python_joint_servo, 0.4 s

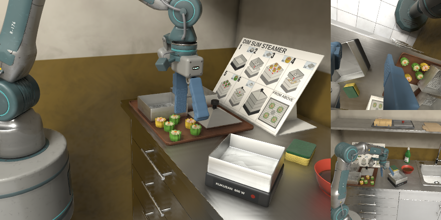R joints 36 16 100 0 64 -36, 441 -296 158, 0 0 -100, 0 100 0, 90. Torso joints 141. Camera 84 -932 446, 41 83 -37, 90 -43 2
arm.servo_j([0.626, 0.279, 1.745, 0.000, 1.118, -0.626])
arm.gripper.move(0.090)
torso.move(0.141)

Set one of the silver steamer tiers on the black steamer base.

arm.servo_j([0.592, 0.279, 1.754, 0.009, 1.093, -0.597])
arm.gripper.move(0.050)
